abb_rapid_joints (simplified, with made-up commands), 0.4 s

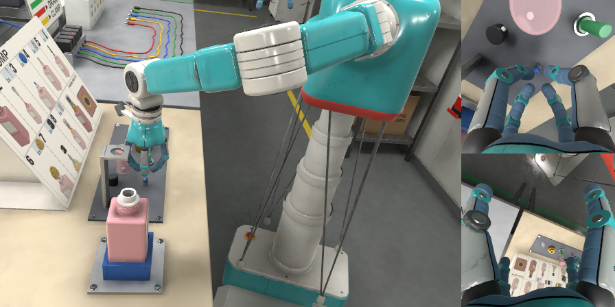R joints 103 26 -54 109 -70 104 -161, 282 -5 358, 0 0 -100, 0 100 0, 126, tips 0 -73 123, 72 0 123, 0 72 123, -72 0 123. L joints 60 82 -81 100 -92 63 -40, 418 447 58, 0 -1 -100, 32 -95 1, 22, tips 0 19 123, 15 0 123, 0 -16 123, -16 0 122. Torso joints 470. Base. Camera 136 1101 591, 12 -82 -56, -96 -24 14
T_ROB_R: MoveAbsJ [102.6,26.5,-54.3,109.5,-69.8,103.6,-161.0], v10, fine, tool0;
T_ROB_R: g_MoveTo 126.1;
T_ROB_R: Set_thumb [0.0,-72.5,123.2];
T_ROB_R: Set_index [72.4,0.0,123.3];
T_ROB_R: Set_middle [0.0,72.4,123.3];
T_ROB_R: Set_ring [-72.4,0.0,123.3];
T_ROB_L: MoveAbsJ [59.7,81.5,-80.9,100.1,-91.6,63.4,-39.6], v10, fine, tool0;
T_ROB_L: g_MoveTo 21.6;
T_ROB_L: Set_thumb [0.0,19.4,122.9];
T_ROB_L: Set_index [15.4,0.0,122.5];
T_ROB_L: Set_middle [0.0,-15.6,122.6];
T_ROB_L: Set_ring [-15.5,0.0,122.5];
Set_torso [469.8];
Set_base [0.0,0.0,0.0];

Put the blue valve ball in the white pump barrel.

T_ROB_L: MoveAbsJ [57.0,78.9,-81.8,97.4,-93.5,60.4,-39.8], v80, fine, tool0;
T_ROB_L: g_MoveTo 16.4;
T_ROB_L: Set_thumb [0.0,16.1,123.2];
T_ROB_L: Set_index [13.6,0.0,123.2];
T_ROB_L: Set_middle [0.0,-13.2,123.3];
T_ROB_L: Set_ring [-13.7,0.0,123.2];
Set_base [-0.2,0.0,0.0];
